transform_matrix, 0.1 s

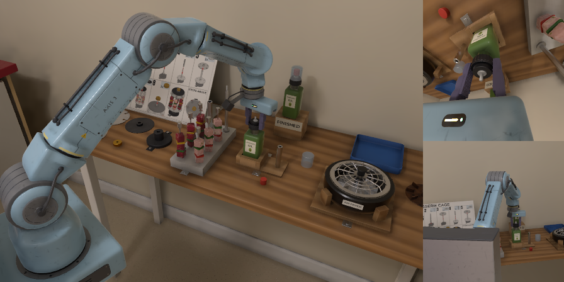R 670 -61 147, 0 1 -100, -15 99 1, 36. Base. Camera -34 -664 701, 56 61 -56, 74 -68 -1
matrix: -0.989 -0.146 -0.001 0.670 -0.146 0.989 0.008 -0.061 0.000 0.008 -1.000 0.147; gripper: 0.036
base: 0.000 0.000 0.000

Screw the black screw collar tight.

matrix: -0.939 0.343 0.008 0.680 0.343 0.939 0.001 -0.064 -0.007 0.004 -1.000 0.145; gripper: 0.000
